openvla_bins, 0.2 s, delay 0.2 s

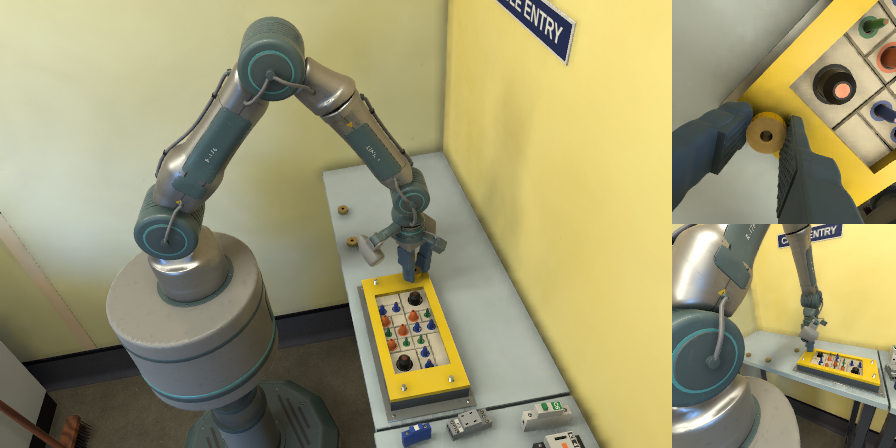R 173 117 1206, 11 74 67, -79 47 -39, 27. Base. Camera 973, -11 -74 -67

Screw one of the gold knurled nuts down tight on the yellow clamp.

128 125 131 137 191 185 0 128 128 128
